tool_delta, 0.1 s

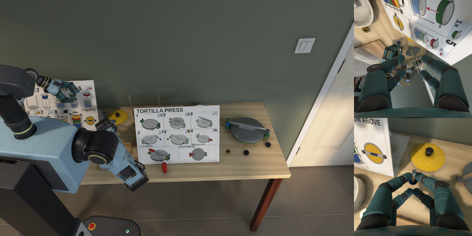R -427 1012 954, -20 71 68, 96 0 29, 3, tips 19 -9 131, 19 11 132, -19 7 130, -19 -6 130. L -581 826 1006, 66 74 16, 11 -31 95, 32, tips 18 24 131, 19 -24 131, -19 -24 131, -19 24 131. Base. Camera 1080, -3 71 70, 100 4 0

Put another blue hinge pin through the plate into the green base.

R507503486506501498497t500505498i500491496m500496498r500503499 L490497501502493496504t500502500i500498500m500498500r500502500 B500500500
